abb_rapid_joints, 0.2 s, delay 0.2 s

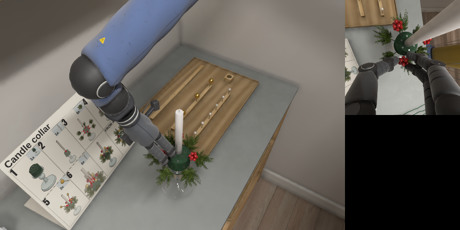R joints 102 16 -131 94 -74 21 -7, 704 -161 214, -28 -28 -92, -95 23 22, 15, tips 0 -20 176, 15 19 178, -15 17 177. Torso joints 919. Base. Camera 400 226 898, 38 -57 -73, -83 -56 0
MoveAbsJ [102.3,15.5,-130.5,93.8,-73.5,20.6,-7.0], vmax, fine, tool0;
g_MoveTo 15.0;
Set_thumb [0.0,-19.9,176.1];
Set_index [15.2,18.7,178.0];
Set_middle [-15.2,16.5,177.0];
Set_torso [919.3];
Set_base [0.0,0.0,0.0];

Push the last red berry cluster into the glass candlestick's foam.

MoveAbsJ [102.0,15.8,-130.7,94.0,-73.3,20.2,-7.1], vmax, fine, tool0;
g_MoveTo 0.2;
Set_thumb [0.0,-15.4,174.4];
Set_index [15.2,15.5,177.0];
Set_middle [-15.2,13.5,176.0];
